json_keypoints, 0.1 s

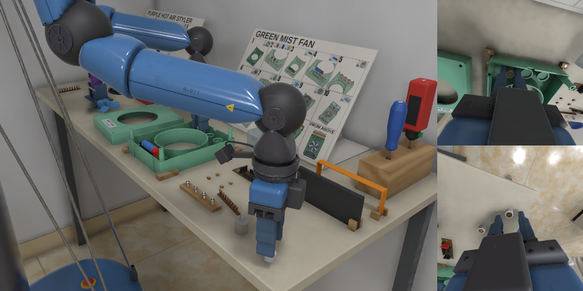R 366 -469 41, 0 0 -100, -72 -69 0, 36. L 439 37 44, 0 0 -100, 25 -97 0, 19. Base. Camera 85 -911 451, 36 83 -42, 92 -40 0
{"right": {"points": [366.5, -468.8, 161.2, 386.2, -449.4, 41.2, 346.1, -487.9, 41.3]}, "left": {"points": [439.3, 37.3, 164.2, 444.2, 18.3, 44.2, 434.7, 55.7, 44.1]}, "base": [0.0, 0.0, 0.000]}

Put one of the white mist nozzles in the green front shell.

{"right": {"points": [366.6, -468.9, 161.1, 386.3, -449.4, 41.1, 346.2, -488.0, 41.2]}, "left": {"points": [438.9, 37.4, 158.3, 442.7, 22.6, 38.4, 435.5, 51.3, 38.3]}, "base": [0.1, 0.0, 0.000]}
